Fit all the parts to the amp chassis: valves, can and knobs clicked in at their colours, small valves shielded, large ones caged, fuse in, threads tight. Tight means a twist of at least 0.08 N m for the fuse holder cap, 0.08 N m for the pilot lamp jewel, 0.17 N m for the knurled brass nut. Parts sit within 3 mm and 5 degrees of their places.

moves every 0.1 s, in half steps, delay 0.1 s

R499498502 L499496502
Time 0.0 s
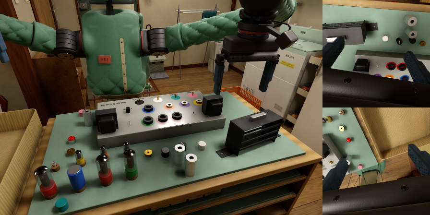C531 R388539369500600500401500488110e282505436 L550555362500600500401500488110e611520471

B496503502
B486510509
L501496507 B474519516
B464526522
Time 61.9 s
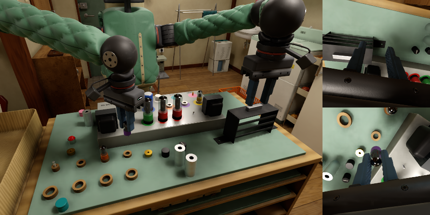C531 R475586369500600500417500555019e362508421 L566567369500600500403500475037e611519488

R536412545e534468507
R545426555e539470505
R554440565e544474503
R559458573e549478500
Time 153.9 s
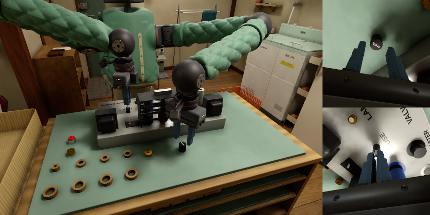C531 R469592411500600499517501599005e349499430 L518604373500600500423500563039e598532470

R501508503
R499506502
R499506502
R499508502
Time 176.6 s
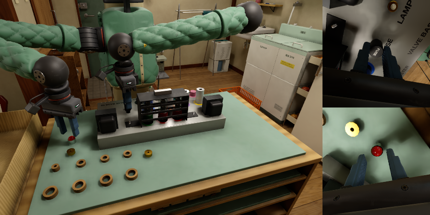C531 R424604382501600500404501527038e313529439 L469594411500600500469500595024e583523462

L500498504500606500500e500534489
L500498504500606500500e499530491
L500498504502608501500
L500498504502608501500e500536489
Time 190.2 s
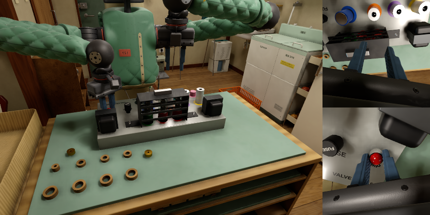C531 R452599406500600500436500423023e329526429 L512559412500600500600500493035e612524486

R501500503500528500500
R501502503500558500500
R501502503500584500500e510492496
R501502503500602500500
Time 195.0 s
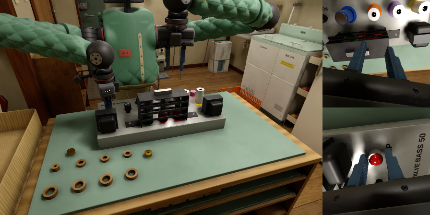C531 R452599406500600500453500588031e330521430 L512559412500600500600500493035e612524486

R501498503500394500500
R501498503500394500500e506522490
R501498503500396500500
R501498503500394500500e504522491
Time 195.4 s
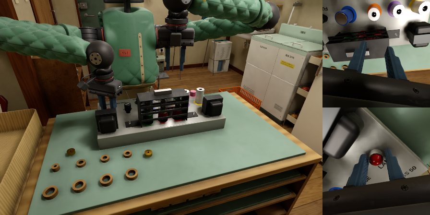C531 R452599406500600500407500537031e329526429 L512559412500600500600500493035e612524486

R501498503500396500500
R501496503500392500500e506518491
R499498502500392500500
R500496500500394500500e506520491
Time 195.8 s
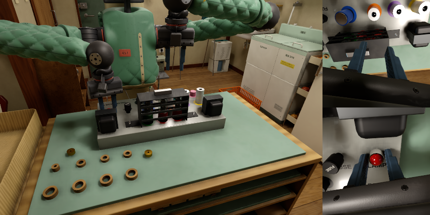C531 R452600406500600500414500449031e328529428 L512559412500600500600500493035e612524486

R501498503500408500500
R501498503498422499500
R501496503498450499500e507508494
hold
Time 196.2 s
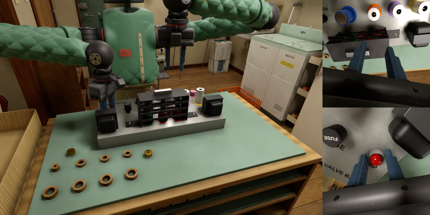C531 R452600406501600500463500407031e328533427 L512559412500600500600500493035e612524486

hold
R501498503499500502500
hold
R499496502500502500484
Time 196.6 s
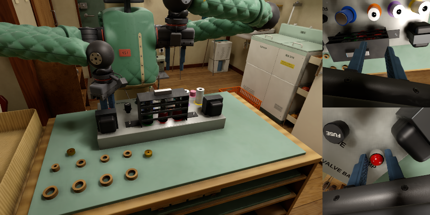C531 R452600406500600500467500406031e328532427 L512559412500600500600500493035e612524486

R499496502500522500500
R501496503500550500500
R501498503500574500500e508494497
R501498503500592500500
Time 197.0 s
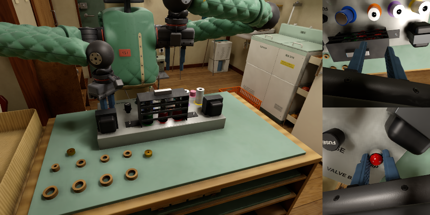C531 R452599406500600500450500414024e328532427 L512559412500600500600500493035e612524486

R501498503500602500500e508494497
R501498503500608500500e510488497
R501498503500606500500
R501498503500606500500e510488497
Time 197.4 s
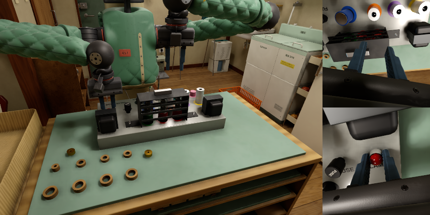C531 R452599406500600500402500480024e329529428 L512559412500600500600500493035e612524486

R501498503500608500500
R499498502500606500500e510488497
R499498502500604500500
R499498502500608500500e512486498
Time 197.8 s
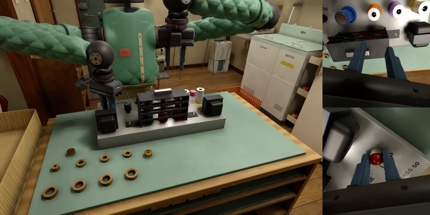C531 R452600406500600500418500557024e329525429 L512559412500600500600500493035e612524486

R499496502500606500500
R499496502500606500500e513484499
R499496502500604500500
R499496502500606500500e513484499
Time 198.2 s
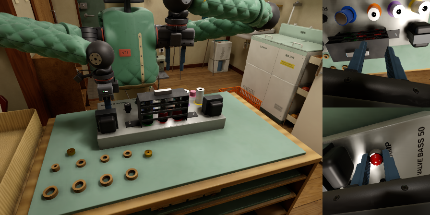C531 R452600406500600500484500599024e330521430 L512559412500600500600500493035e612524486

R499496502500608500500
R499496502500606500500e513484499
R499496504500608500500
R499496504500606500500e517480500
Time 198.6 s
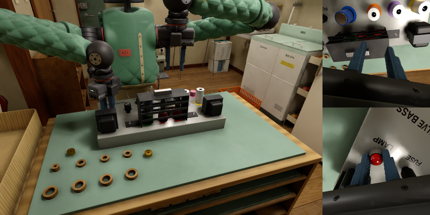C531 R452600406500600500552500585024e331516431 L512559412500600500600500493035e612524486

R500496504500606500500
R500496504500606500500
R500496504500604500500e517480500
R500496504500606500500
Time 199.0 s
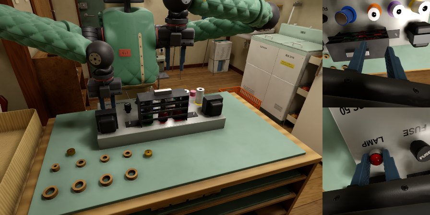C531 R452600406500600500599500512024e333511432 L512559412500600500600500493035e612524486

R500496504500606500500e519476501
R500496504500604500500
R500496504500606500500e521474502
R501496503500606500500
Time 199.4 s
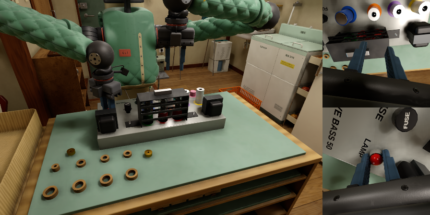C531 R452600406500600500577500437024e335505434 L512559412500600500600500493035e612524486

R501496503500596500500e522476500
R501496503500578500510
R501496503500530500508
R501496503500472500500
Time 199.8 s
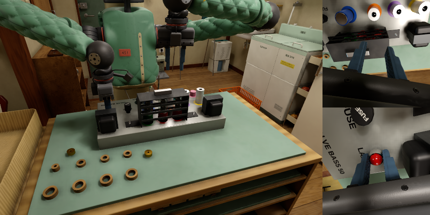C531 R452600406500600500525500403031e338499436 L512559412500600500600500493035e612524486

R499496502500428500500e497528486
R499498502500404500500
R501498503500396500500e496536483
R501496503500394500500
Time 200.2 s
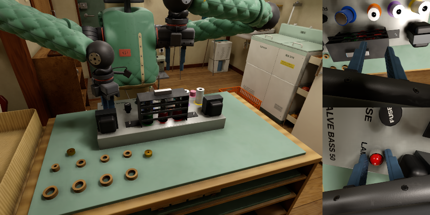C531 R452600406500600500573500431032e336503435 L512559412500600500600500493035e612524486

R499498502500394500500e496536483
R499498502500392500500
R501498503500394500500e500532485
R501498503500396500500
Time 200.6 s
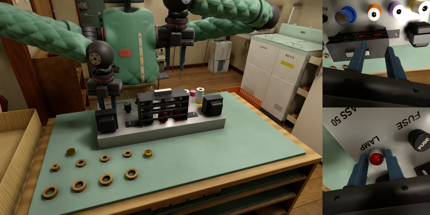C531 R452600406500600500600500505032e333509433 L512559412500600500600500493035e612524486

R501496503500394500500e499530487
R499496502500394500500
R499498502500394500500e501528487
R501498503500394500500
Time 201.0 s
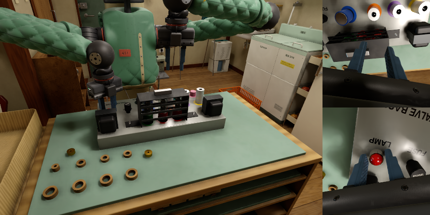C531 R452599406499600500566500575032e332515431 L512559412500600500600500493035e612524486

R501498503500392500500e501526487
R501498503500392500500
R501496503500392500500e502522490
R501498503500392500500
